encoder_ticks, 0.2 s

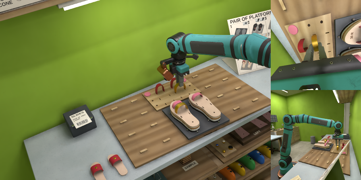R joints 6 12 92 0 75 -75, 774 -69 894, 0 0 -100, -94 35 0, 17. Camera 15 870 1746, 62 -53 -58, -71 -69 -13
2111,2186,3096,2047,2905,1193,17

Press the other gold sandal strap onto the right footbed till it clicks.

2107,2158,3098,2047,2932,1198,0
